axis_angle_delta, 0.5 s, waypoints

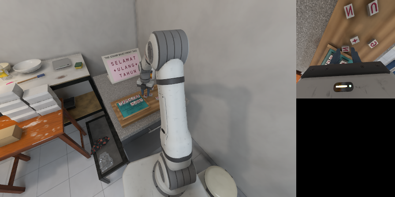R 576 -30 73, 0 0 -100, -61 -79 0, 34. Base. Head -17 46. Camera 0 126 637, 66 -20 -72, -29 -96 0

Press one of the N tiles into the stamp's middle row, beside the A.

position: 0.0 0.0 -1.7; gripper: 0.0
base: 0.0 0.0 0.0
